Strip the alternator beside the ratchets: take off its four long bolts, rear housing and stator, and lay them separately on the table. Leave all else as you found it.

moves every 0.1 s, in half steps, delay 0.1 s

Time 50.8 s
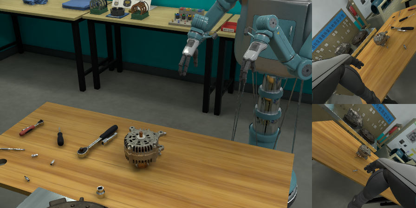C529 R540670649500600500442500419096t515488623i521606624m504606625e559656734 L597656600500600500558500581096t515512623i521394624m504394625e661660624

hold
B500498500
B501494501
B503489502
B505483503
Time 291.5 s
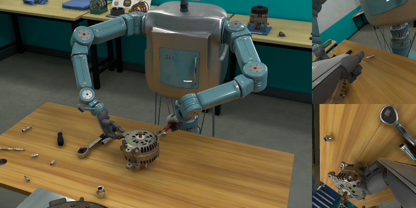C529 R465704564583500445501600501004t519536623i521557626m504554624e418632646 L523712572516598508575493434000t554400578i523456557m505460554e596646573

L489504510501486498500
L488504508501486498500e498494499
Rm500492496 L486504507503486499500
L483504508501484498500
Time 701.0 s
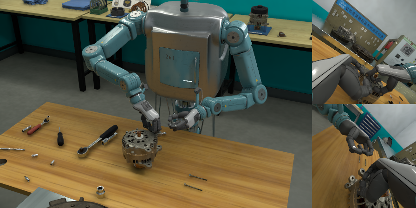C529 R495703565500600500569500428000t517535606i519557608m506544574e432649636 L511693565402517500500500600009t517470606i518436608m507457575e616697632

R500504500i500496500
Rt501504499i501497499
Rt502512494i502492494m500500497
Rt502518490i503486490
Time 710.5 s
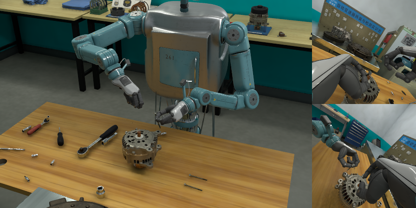C529 R480676567520598500558488419006t518532607i518562608m507544574e419641647 L500686562406535504504501600000t518461605i520449607m507456563e605696620

R466506513503522469500 L547518479495508463500
R466508513503522469500 L543528482494508464500
R467508514501522470500 L541534481492510464500
R467508514501522470500 L541538481492510464500
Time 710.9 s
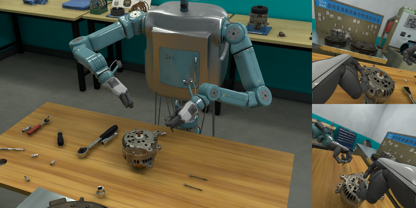C529 R473677569542591497540479411006t518532607i518562608m507544574e414646657 L510691558419558508511502599000t518461605i520449607m507456563e614688609

R467508514503522469500 L540540483492508464500
R467510514503522469500 L540540483492508464500
R467510514501522468500 L539540482490508463500
R467510514501522470500 L539540482490508465500
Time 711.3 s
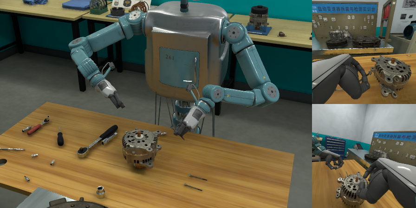C529 R467678572560579490519473406006t518532607i518562608m507544574e411651668 L520700554438578509518503598000t518461605i520449607m507456563e619682603

R470510513502522470500 L539540482491508465500
R475514513503520469500 L539542482492508464500
R475516511501520468500 L539542482492508464500
R476520509501522468500 L538542484492508464500
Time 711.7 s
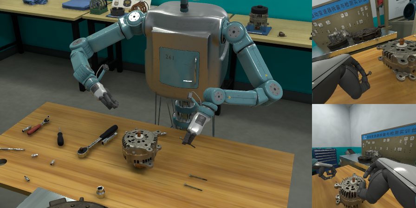C529 R461680574574564480498473404006t518532607i518562608m507544574e410656677 L529709551461592506525504597000t518461605i520449607m507456563e621678600

R481520509502522470500 L538542484492508464500
R483520508502522470500 L538542484492510464500e498488486
R483520508501522470500 L536542483491510465500e495490487
R483520508501522468500 L533546486491508467500e493498492
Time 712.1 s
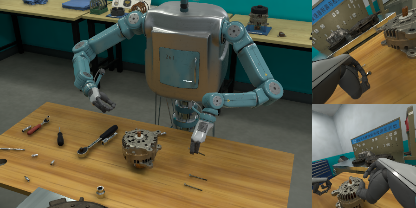C529 R457683576582547468477477405006t518532607i518562608m507544574e412662684 L538719547487599502532502595000t518461605i520449607m507456563e621676597

R483520508503522469500 L525548489492506474500
R484520506503522469500 L516550494495504482500
R484520506501522470500 L508548497497502488500
R486520507501522470500 L502540501497502492500
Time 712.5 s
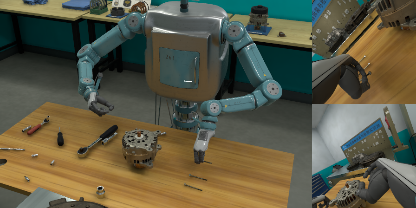C529 R453687577585528455457487410006t518532607i518562608m507544574e416670691 L544729544506600497537500593000t518461605i520449607m507456563e619677597

R486518507502520472500 L500530500
R490514507501516478500 L500520500
R492510503500510485500 L498512499
R497506503501506492500 L498506499
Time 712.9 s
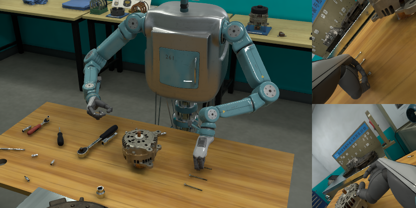C529 R450690578582512444443497418006t518532607i518562608m507544574e422678696 L545735544509599496538500593000t518461605i520449607m507456563e617679598

hold
R500500500501500498500
hold
hold
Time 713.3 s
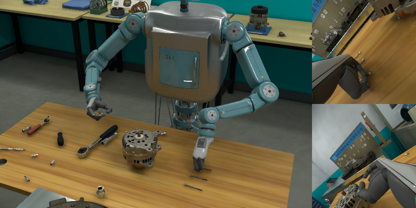C529 R450690578581509442441500419006t518532607i518562608m507544574e424679697 L545736544509599496538500593000t518461605i520449607m507456563e617679598

Rt500497500i499503500 Lt501495498i501505497
Lt500500501i500501500
Lt500501500i500499500
Lt500502500i500498500
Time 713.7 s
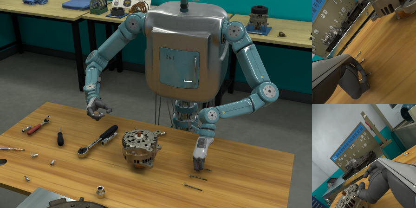C529 R450690578581509442442500419009t518530606i518564608m507544574e424679697 L545736544509599496538500593000t517462606i520449608m507456563e617679598

Lt500502499i500498499
Lt500503500i499497500
Lt500505500i499492500m500501504
Lt500504501m500501507
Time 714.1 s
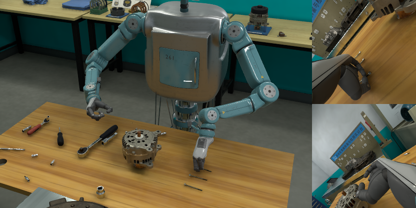C529 R450690578581509442442500419010t518530607i517565608m507544574e424679697 L545736544509599496538500593000t517464605i519446608m507456563e617679598

Lt500502501i499495500m500501507
Lm499500506
Lm499500504
hold
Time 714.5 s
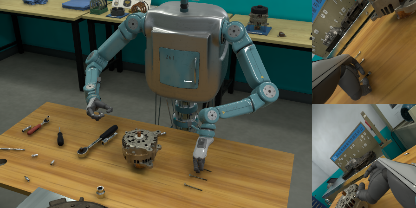C529 R450690578581509442442500419010t518530607i517565608m507544574e424679697 L545736544509599496538500593005t517468606i518439608m507457571e617679598

Lm500499502
L500498500
L500492500
L500480500
L496466505
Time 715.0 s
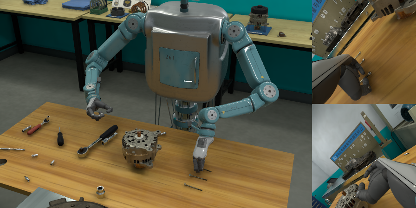C529 R450690578581509442442500419010t518530607i517565608m507544574e424679697 L545736544509599496538500593005t517468606i518438608m506456574e617679598

L488448508
L475430513
L462418520e475486473
L454410525e463486470
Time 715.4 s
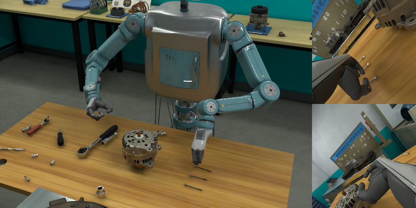C529 R450690578581509442442500419010t518530607i517565608m507544574e424679697 L542725546509599496538500593005t517468606i518438608m506456574e616677596

L447406529e450486469
L445402530
L445404530
L439414529502504501500
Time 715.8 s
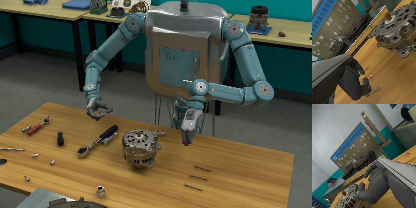C529 R450690578581509442442500419010t518530607i517565608m507544574e424679697 L532705552509599496538501593005t517468606i518438608m506456574e607675589

L428428529503510503500
R503502499 L415446528505518504500
R506504496500502500500 L404464527506526507500
R512508492498504499500 L396478526505528509500
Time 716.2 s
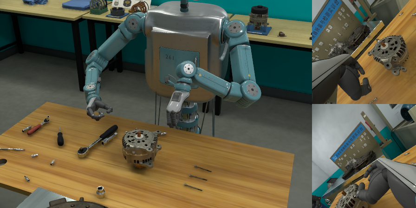C529 R450690578581509442442500419010t518530607i517565608m507544574e424679697 L516690558507600497544500590005t517468606i518438608m506456574e591671584

R520512489498506499500 L392488521505526509500e428484498
R524516486498506499500 L390498516503520508500e422482502
R525516483498506499500 L388508509502512505500e417482509
R522516486501506498500 L394516503
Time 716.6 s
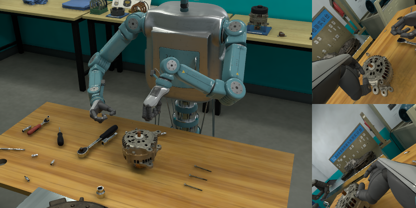C529 R454693576579508439439500421010t518530607i517565608m507544574e427682695 L494687562501600500560499580005t517468606i518438608m506456574e575668584

R516510490501506498500 L402522498
R509504495 L422530498e442484518
L448536499e467486509
L473540497e489494504
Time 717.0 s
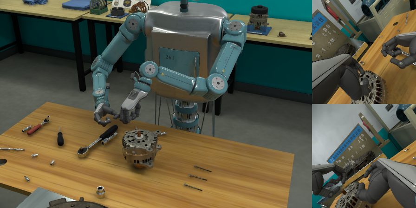C529 R457695573576507436436500423010t518530607i517565608m507544574e430685694 L473691563501600500562499579005t517468606i518438608m506456574e558664587

L490540498
R502502501 L498534499
L502524501
R500500500 L501514498
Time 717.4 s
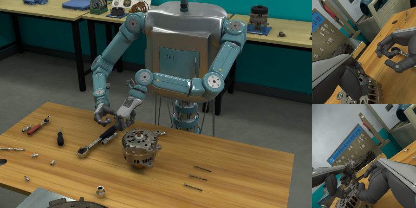C529 R457695573576507436436500423010t518530607i517565608m507544574e430685694 L470699562501600500561500579005t517468606i518438608m506456574e556664589

hold
L500502500
hold
hold
L500502500
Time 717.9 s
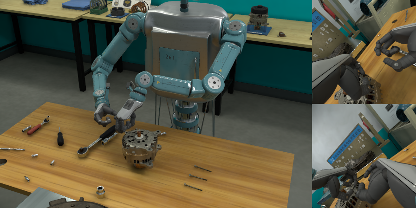C529 R457695573576507436436500423010t518530607i517565608m507544574e430685694 L470701562500600500561500579005t517468606i518438608m506456574e557665589

L500504500500502500500
L500508500
L500508500
L500508500
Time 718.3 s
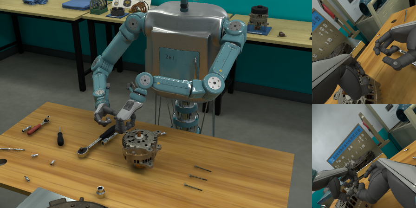C529 R457695573576507436436500423010t518530607i517565608m507544574e430685694 L470702562500600500562500578005t517468606i518438608m506456574e557665589

L500506500
L500506500
L500506500
L500508500
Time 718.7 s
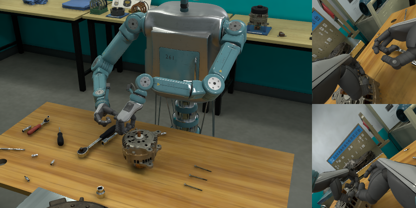C529 R457695573576507436436500423010t518530607i517565608m507544574e430685694 L470703562500600500562500579005t517468606i518438608m506456574e557666589

L500508500
L500500500
hold
hold
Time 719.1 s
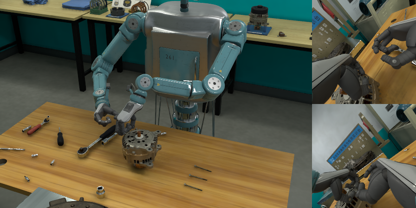C529 R457695573576507436436500423010t518530607i517565608m507544574e430685694 L470703562500600500562500579005t517468606i518438608m506456574e557666590

hold
Lt501500500
hold
Lt500499500i500502500
Lt500495500i501505500
L500502500
Lt500500501i501505500
